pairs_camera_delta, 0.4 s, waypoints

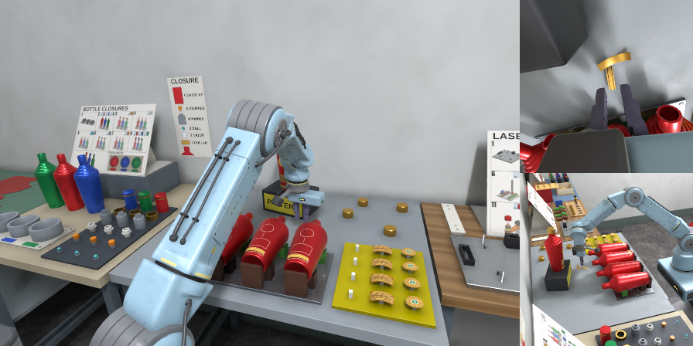R 120 133 962, 8 94 33, 84 12 -53, 19. Base. Camera 500, -8 -94 -34

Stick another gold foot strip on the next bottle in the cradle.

position x=+0 y=+30 z=+7 rotation rx=+1.1 ry=+2.2 rz=+1.2 | base forward=+0 left=+0 turn_left=+0.0
